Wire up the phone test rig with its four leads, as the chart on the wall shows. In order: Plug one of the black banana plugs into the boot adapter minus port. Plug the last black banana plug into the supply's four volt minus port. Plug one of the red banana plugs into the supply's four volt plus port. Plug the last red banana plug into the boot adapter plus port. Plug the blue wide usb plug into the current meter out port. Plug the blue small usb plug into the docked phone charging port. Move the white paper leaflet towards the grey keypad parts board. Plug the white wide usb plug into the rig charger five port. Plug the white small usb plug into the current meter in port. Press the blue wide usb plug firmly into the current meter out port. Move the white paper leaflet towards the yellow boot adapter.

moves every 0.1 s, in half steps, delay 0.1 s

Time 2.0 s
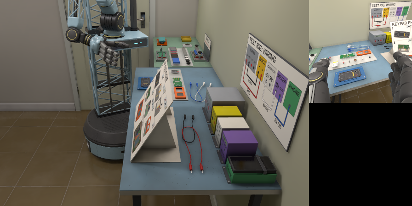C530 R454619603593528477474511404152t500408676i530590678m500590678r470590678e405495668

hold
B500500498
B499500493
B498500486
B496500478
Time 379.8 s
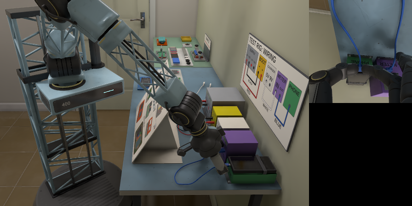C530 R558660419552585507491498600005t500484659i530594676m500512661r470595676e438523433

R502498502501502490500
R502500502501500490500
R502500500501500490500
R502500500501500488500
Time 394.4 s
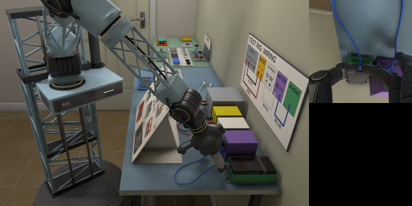C530 R558659419551586504492501600005t500484659i530594676m500512661r470594676e440521436

hold
hold
hold
R502500500
R502500498
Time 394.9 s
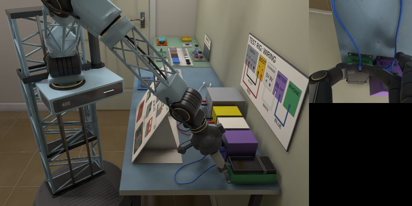C530 R558659419551586504492501600005t500484659i530594676m500512661r470594676e440520436

hold
hold
hold
hold
R502498500
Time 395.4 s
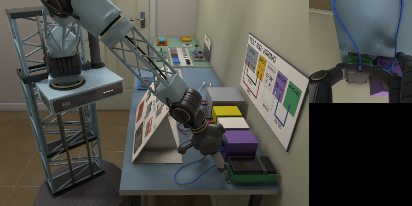C530 R558659419551586504491501600005t500484659i530594676m500512661r470595676e440521436

R502498502
hold
hold
R502502500
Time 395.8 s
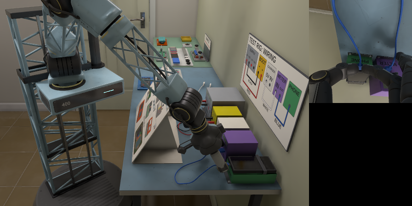C530 R558659419551586504492501600005t500484659i530594676m500512661r470594676e440520436

hold
hold
R502500500
hold
R504498498
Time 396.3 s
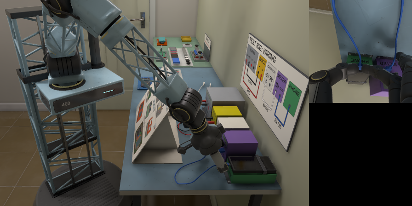C530 R558659419551586504492501600005t500484659i530594676m500512661r470594676e440521436

R504500500
hold
hold
hold
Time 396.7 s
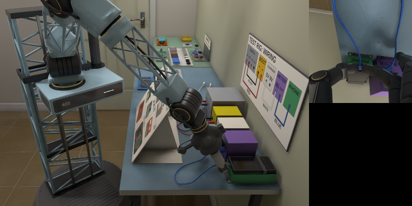C530 R559659419551586504491501600005t500484659i530594676m500512661r470595676e440521436

Rt500509495m500486492
R502502500
Re505498505
hold
R504500500500500500500
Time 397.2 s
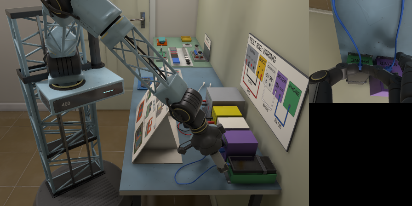C530 R558659419551586504491501600005t500484659i530594676m500512661r470595676e440521436

hold
hold
R504500500500500500500
hold
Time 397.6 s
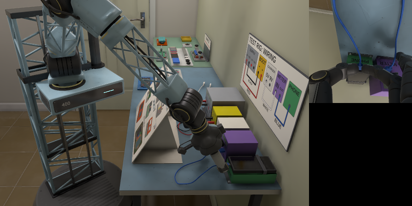C530 R559659419551586504491501600005t500484659i530594676m500512661r470595676e440521436

R504502498
R504502498500500500500
hold
R504500500500498500500
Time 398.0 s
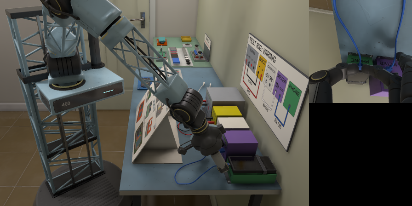C530 R559659419551586504490501600005t500484659i530594676m500512661r470595676e440521436

hold
hold
R506500501
hold
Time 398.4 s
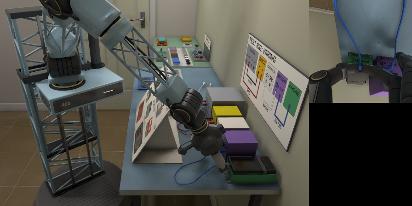C530 R559659419551586505490501599005t500484659i530594676m500512661r470595676e440521435

hold
hold
R504500500500500502500
R504500500499498506500
R504500498501498510500
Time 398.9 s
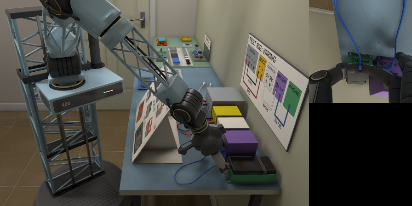C530 R559659419551586505489501599005t500484659i530594676m500512661r470595676e440521436

R504500498501500512500
R502500500500500514500
R504498500500500514500
R504500500500500514500
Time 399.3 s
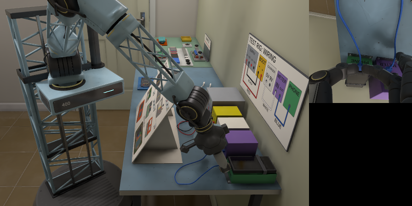C530 R559659419544590506488499599005t500484659i530594676m500512661r470595676e445520439

R502500498501500512500
R502500500499500508500
R502500498500500504500
hold
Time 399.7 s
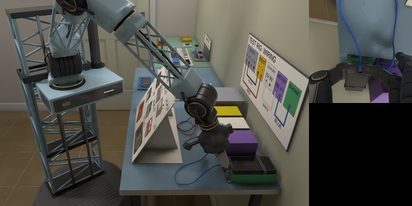C530 R559659419536593506488498599005t500484659i530594676m500512661r470595676e449520441

hold
R500500500t500507496m500489494
Rt500502499m500496498
Rt500499500m500501500
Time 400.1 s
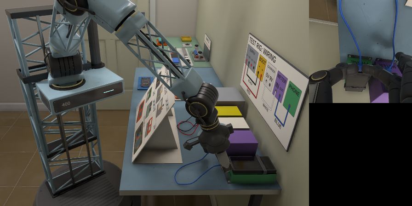C530 R559659419536593506488498599005t500484659i530594676m500512661r470595676e449520441

hold
Rt500498500m500502500
hold
Rt500496500m500504500
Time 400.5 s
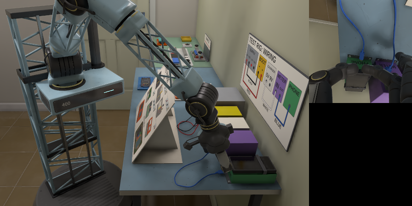C530 R559659419536593506488498599007t500483659i530594676m500513661r470595676e449520441

Rm500504500
hold
hold
hold
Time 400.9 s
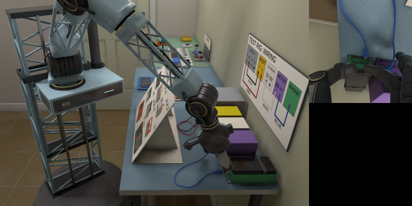C530 R559659419536593506488498599014t500480659i530594676m500517661r470595676e449520441

hold
R498500500
R494500499502502500500
R488502501506504503500
R486508500508504503500i500509496m500501500r500509496
R490514501508504503500t500501499i500517491m500500499r500519490
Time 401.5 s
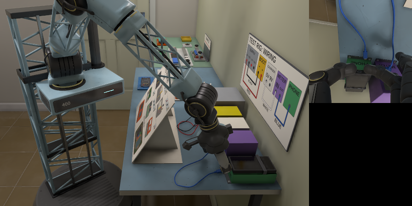C530 R558659419535593507489496599015t500479659i530594676m500517661r470595676e448520441

R494518501i500517491r500523486
R498518504504502500500t500503499i500523484m500497499r500522484
R498516502t500505499m500494499
R498510500502500500500t500505500
